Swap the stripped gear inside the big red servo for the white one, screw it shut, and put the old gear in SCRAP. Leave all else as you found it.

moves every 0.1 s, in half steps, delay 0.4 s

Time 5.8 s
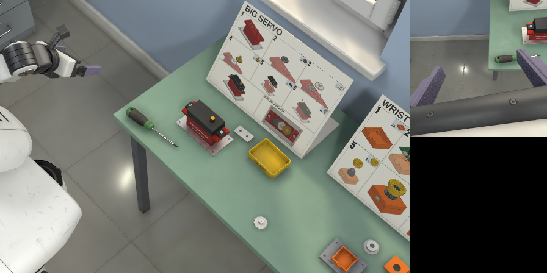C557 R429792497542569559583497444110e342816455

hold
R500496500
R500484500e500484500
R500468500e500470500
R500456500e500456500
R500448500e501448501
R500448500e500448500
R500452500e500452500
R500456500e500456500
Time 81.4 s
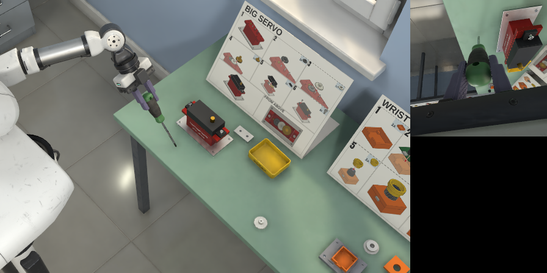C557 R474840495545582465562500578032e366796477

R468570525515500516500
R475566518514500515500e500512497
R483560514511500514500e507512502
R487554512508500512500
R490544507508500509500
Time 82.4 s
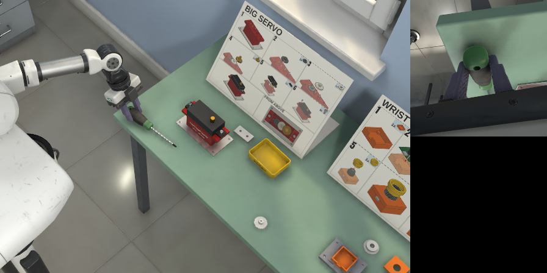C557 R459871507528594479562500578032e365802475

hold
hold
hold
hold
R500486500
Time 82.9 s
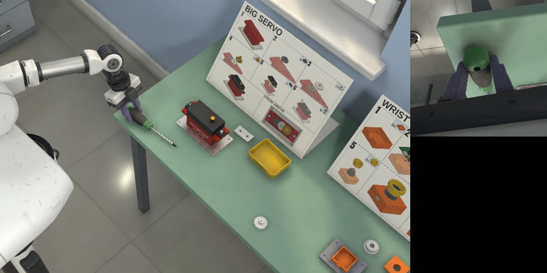C557 R459871507527594479562500578041e365802476

R500464500
R500446500
R500442500
R500454500
R500478500
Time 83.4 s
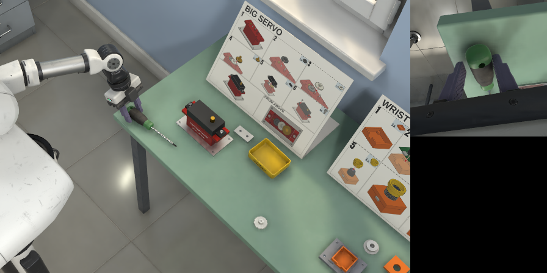C557 R459869507527594479562500578042e365801476

hold
hold
hold
R530476494504502504526
R560450488508504509500
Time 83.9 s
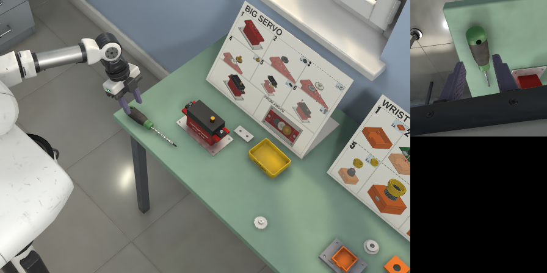C557 R459859507527594479562500578042e364795476

R575440484511506512500
R575444484512506510500
R578452484512506510500
R581462484511504512500
R587478481511504512500
R591488480510506510500
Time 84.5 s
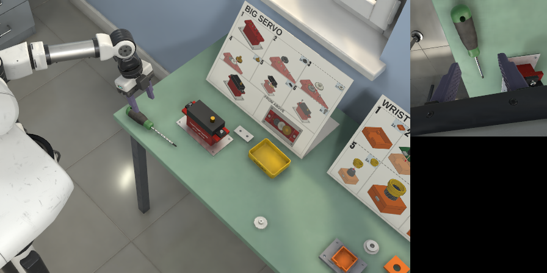C557 R469851505521596483564500577064e373788482

R594492480510506510500e607486517
R592492481511506512500
R592494481511506512500
R587494481510504510500
R554496487505502506500
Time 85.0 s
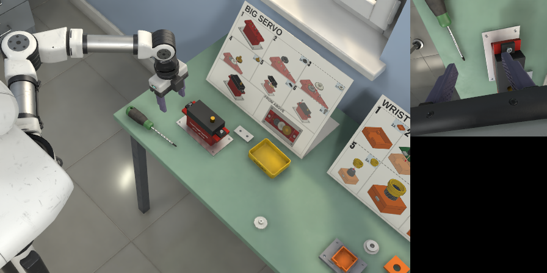C557 R492842500510599492568499573068e397778489

hold
hold
R500500500
R501506499
R503536500
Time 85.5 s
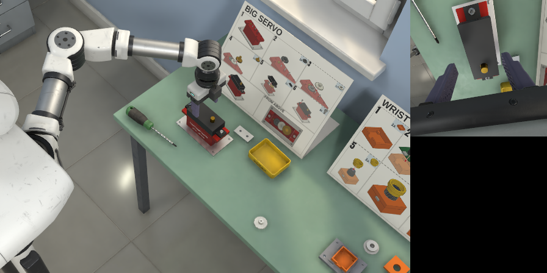C557 R514840495500600500571500570068e424774490

R503568503
R503574503
R501558499
R499530499
R500510500
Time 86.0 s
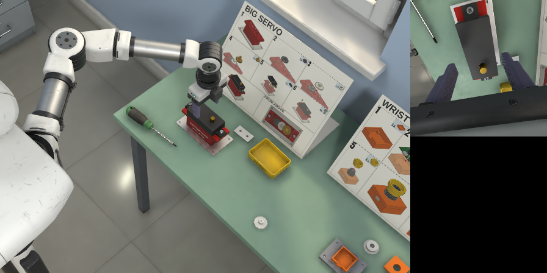C557 R514843495500600500571500570068e424776490

hold
hold
R499500501500500500460
R499500501500500500460
R500500500500500500460
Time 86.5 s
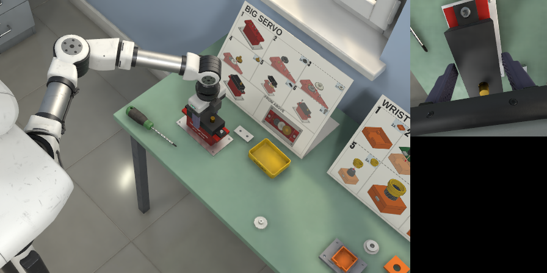C557 R514856496500600500571500570068e425782490

R500500500500500500460
R500500500500500500490
R500500500500500500490
R500500500500500500490
hold
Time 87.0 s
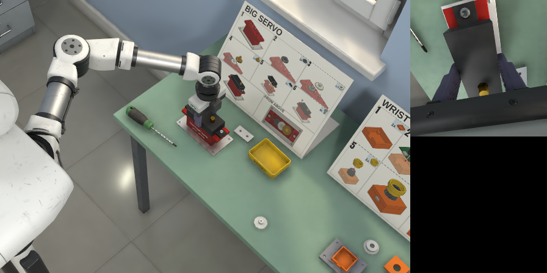C557 R514856496500600500571500570054e425782490

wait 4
R500478500
R499456501
R499434501
R499426499
R501450499
R501482499
hold
R500500500
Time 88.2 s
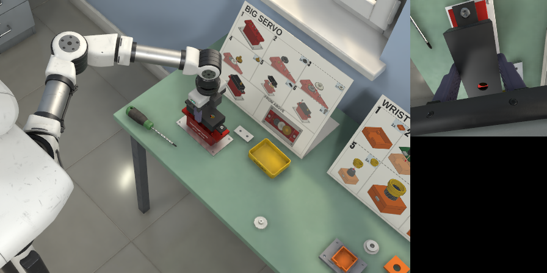C557 R514847496500600500571500570054e424778490

hold
R499500493500502500500
R498500455500510500500
R495500414500520500500
R495502392501526501500e500500500
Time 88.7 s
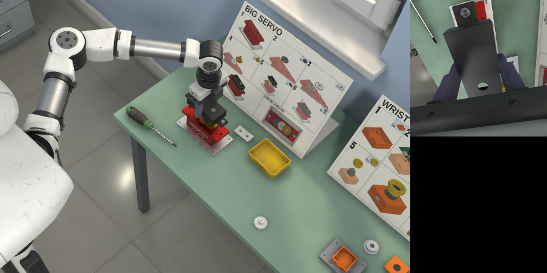C557 R514841496500600500571500570054e424774490

R493508394499526501500
R496530408499526501500
R496550426499524501500
R497572448500524500500
R497586465499522499500
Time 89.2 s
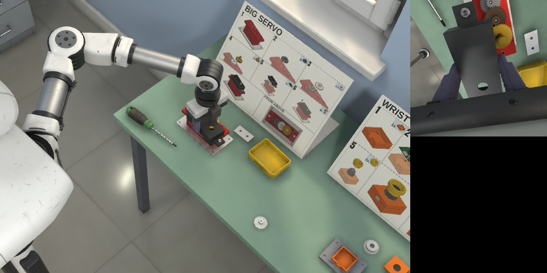C557 R513841478500600501581499559054e424774490

R498584477499516499500
R499572487500510500500
R500560494
R499550499
R500530500
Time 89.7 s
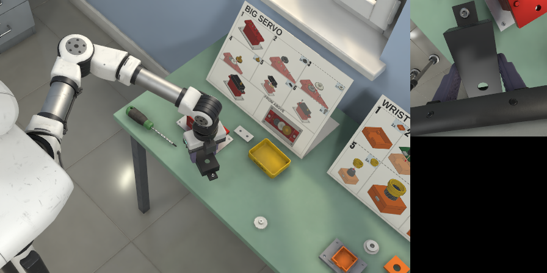C557 R513859462500600500592500540054e428781490

R500510500
hold
hold
hold
R500502500500500500515
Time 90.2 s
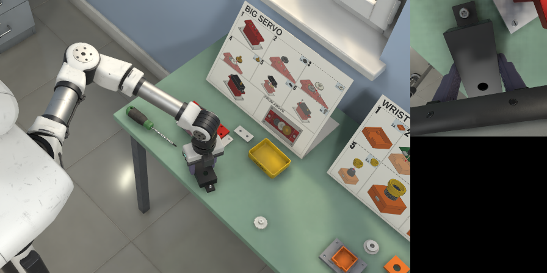C557 R512871461500600500593500537054e430788490

hold
hold
R501502501
hold
hold
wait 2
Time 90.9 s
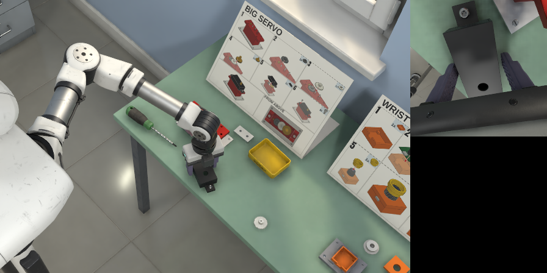C557 R512872461500600500593500537069e430788490

R501460501501502499500
R501420504501508499500
R501410513506528495500
R506420521510548490500
R508430531514560492500
R510438537517564492500
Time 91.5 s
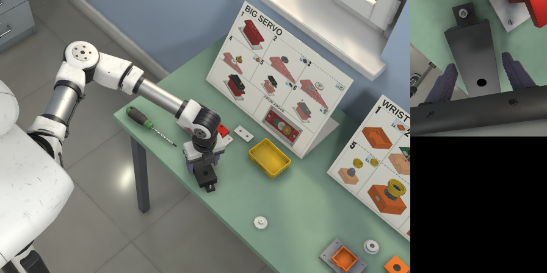C557 R513866462500600501593499536069e430787490

R513450548520566492500
R515462557521568494500
R516474567523566495500
R518484574524566496500e474502502
R518490577526566498500
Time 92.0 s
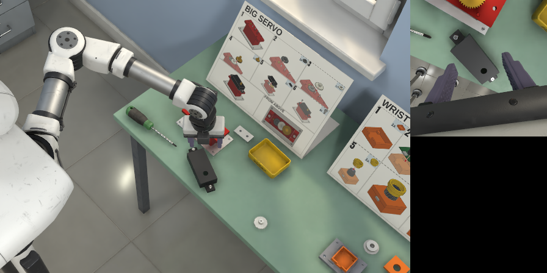C557 R515846469510599510599491488069e424774490

R518490571526560498500
R511492547518538499500
hold
hold
hold
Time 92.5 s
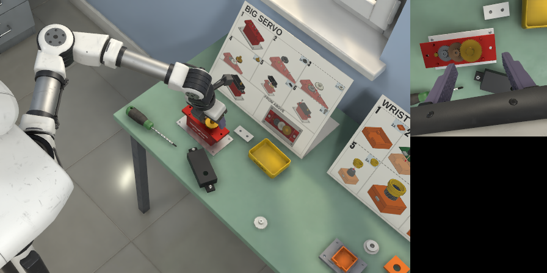C557 R519841488523595520573496432069e418772490

hold
R500526500500500500464
R500552500
R501554501
R500540500
R500520500
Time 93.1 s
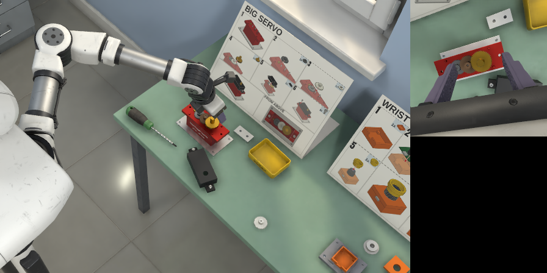C557 R520840492526594523565500424069e416772490

hold
hold
hold
hold
hold
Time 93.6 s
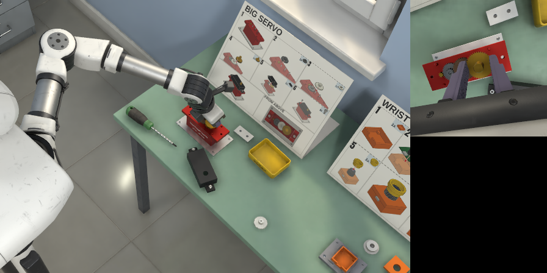C557 R520851492526594523565500424033e417777491

R500500500500500500468
hold
hold
hold
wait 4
R500482500
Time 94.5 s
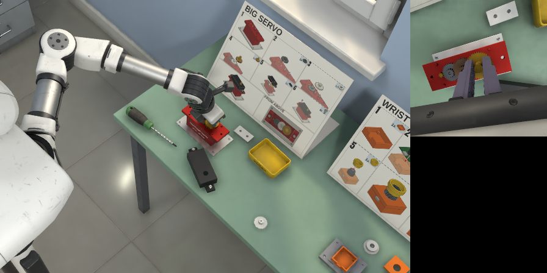C557 R520851492526594523565500424013e417777491

R500468500
R499474499
R499490499
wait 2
R514486474500506500500
R528478446500510500500
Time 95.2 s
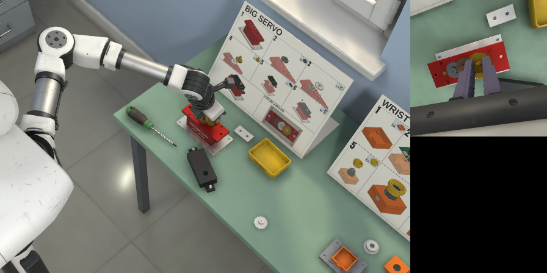C557 R520846492526594523565500424013e417775490

R538488423500514500500
R541508415499518501500
R542532416499520501500
R539548425499518499500
R532562437500516497500
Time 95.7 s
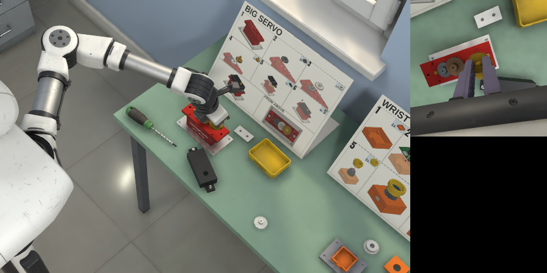C557 R524843484527594521561500421013e420773490

R526566448501514499500
R518564464500510500500
R509558480500506500500
R503554492
R500546497
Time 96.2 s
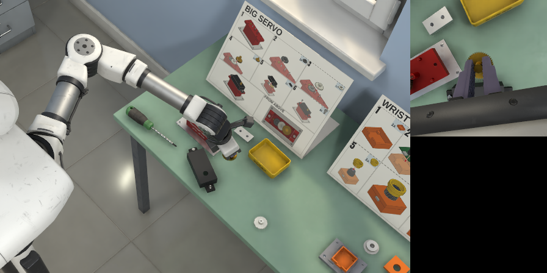C557 R534855465530594516547500412013e433779489

R500528500
hold
hold
R500502500500500500519
hold
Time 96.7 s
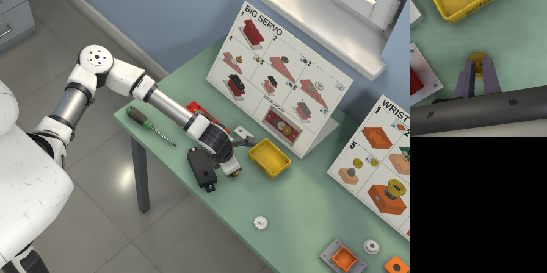C557 R536870461531594516544500410013e439788488

hold
hold
hold
hold
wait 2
R499460501497496500500
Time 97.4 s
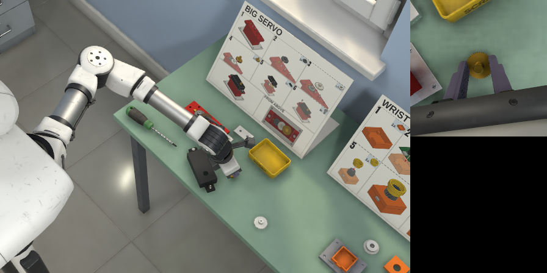C557 R536870461531594515544500410032e439788488

R497422506494488500500
R493414513487468501500
R488430517480446502500
R484440524476434504500
R482446528476432504500
R479458536479432504500
R475472540480430505500
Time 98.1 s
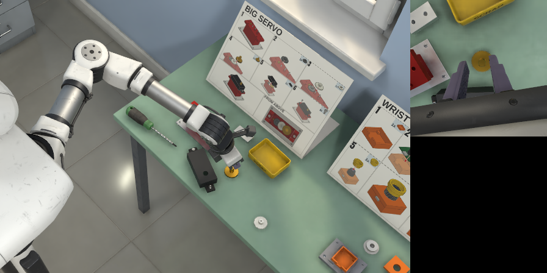C557 R535857462529595514554496416032e437783488

R472484549480430505500
R469494554483430505500
R464500558484430507500
R464502558486430508500
R466504560487430510500
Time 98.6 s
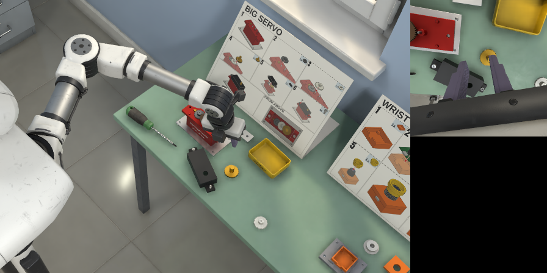C557 R530845470518598509593486466032e432779489

R466504560490430510500
R466504560493428510500
R466502557493432510500
R479502533496458507500
R493500513
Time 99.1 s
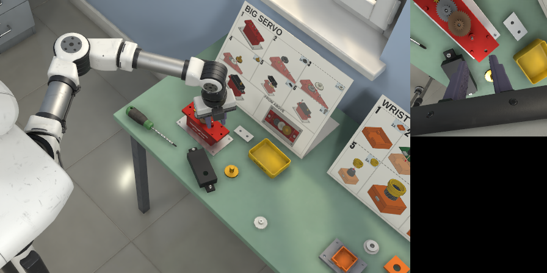C557 R521844485507600503594492532032e426780490

R500500500
hold
R501504499500500500492
R501526499
R501548499
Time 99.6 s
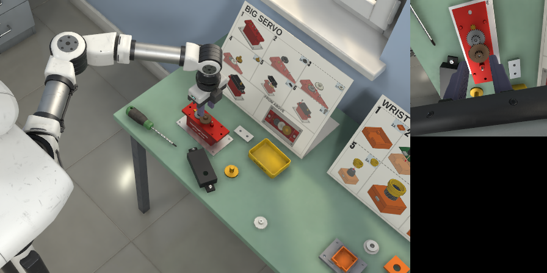C557 R514845496500600500571500571032e424779490

R501550499
R501536499
R501518499
R500506500
hold
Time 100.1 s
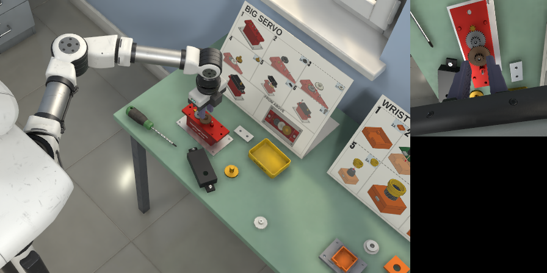C557 R514850496500600500571500571024e425782490

hold
R500500500500500500476
hold
hold
hold
hold
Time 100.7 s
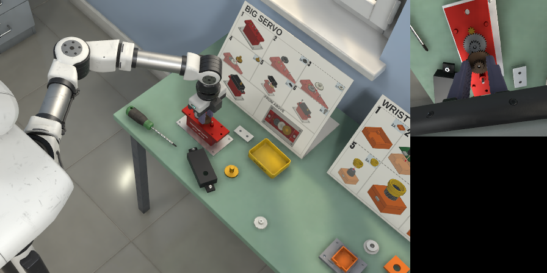C557 R514855496500600500571500571024e425784490

hold
hold
hold
R500484500
R500464500500502500500
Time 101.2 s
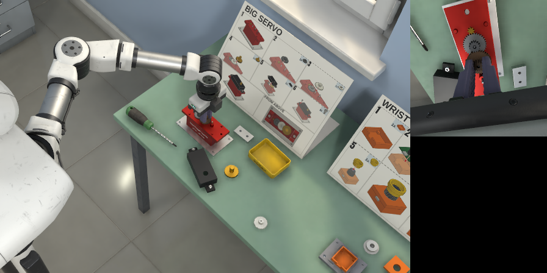C557 R515855496500600500571500571012e425784490

R506446497501508499500
R516442491500518497500
R536460480503538494500
R555482470506558492500
R566496465510570490500
R567498467510572490500
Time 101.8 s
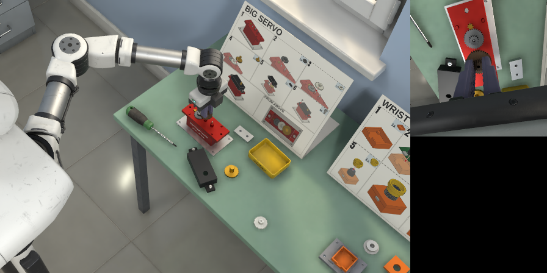C557 R515846495501600501574499568012e425781490

R566498465512570492500
R566500465514570492500
R563506465517570492500
R562512466517570492500
R560520468519568493500
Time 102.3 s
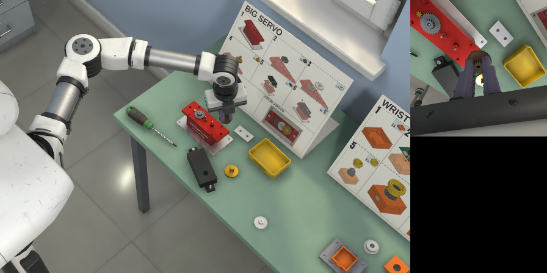C557 R531842487509599504598490517012e434779489

R560524468520568495500
R560526468521568496500
R560528468523568495500
R560530468524568496500
R555526470523564498500
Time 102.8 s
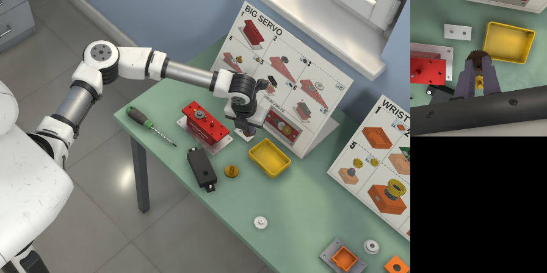C557 R547846478520597510587487453012e445781485

R535516481516540499500
R511504495506514497500
hold
R499500501
R500506500
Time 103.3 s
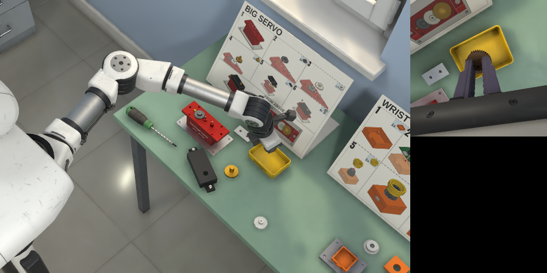C557 R563853470530594514544499410012e457784480

R499536501
R496568504
R497576503
R499558501
R500532500
